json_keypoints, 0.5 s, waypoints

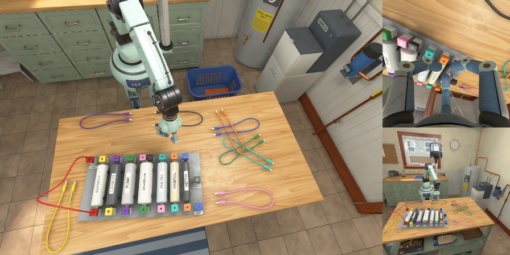R 555 149 162, 16 -5 -99, 23 97 -1, 20, tips 0 -18 132, 16 9 133, -16 9 132. Base. Camera 891 142 937, -42 12 -90, 19 98 4
{"arm": {"points": [535.7, 154.7, 279.8, 550.5, 129.3, 161.8, 559.7, 168.4, 161.4], "thumb": [0.0, -17.7, 132.4], "index": [16.0, 9.3, 132.6], "middle": [-15.9, 8.6, 132.3]}, "base": [0.0, 0.0, 0.000]}

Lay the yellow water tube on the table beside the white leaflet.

{"arm": {"points": [535.8, 153.8, 279.9, 550.6, 128.4, 161.9, 559.9, 167.7, 161.5], "thumb": [0.0, -17.8, 132.9], "index": [15.8, 9.3, 132.7], "middle": [-16.1, 8.7, 132.6]}, "base": [3.0, -74.4, -0.007]}
